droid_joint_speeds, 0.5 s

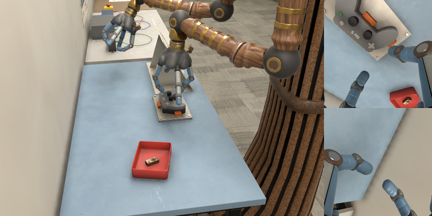R joints 46 12 -26 90 33 -79 -14, 711 -373 188, 48 32 -82, 88 -17 45, 33, tips 0 -26 163, 143 0 160, 0 26 163, -146 0 158. L joints -64 -8 21 110 -1 -98 52, 417 -15 134, 11 -1 -99, -98 -17 -11, 60, tips 0 40 179, 146 0 158, 0 -40 179, -146 0 158. Torso joints 676. Base. Camera 422 1212 740, 3 -87 -49, -100 -2 -2

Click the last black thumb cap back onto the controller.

[0.00, 0.00, 0.00, -0.01, 0.00, 0.00, 0.00, 0.83, 0.000, 0.000, 0.000, 0.000, 0.000, 0.000, 0.000, 0.000, 0.000, 0.000, 0.000, 0.000, 0.00, -0.70, -0.02, 0.37, -0.13, 0.67, 0.17, 0.69, 0.000, 0.000, 0.000, 0.000, 0.000, 0.000, 0.000, 0.000, 0.000, 0.000, 0.000, 0.000, 0.000, 0.000, 0.000, 0.000]
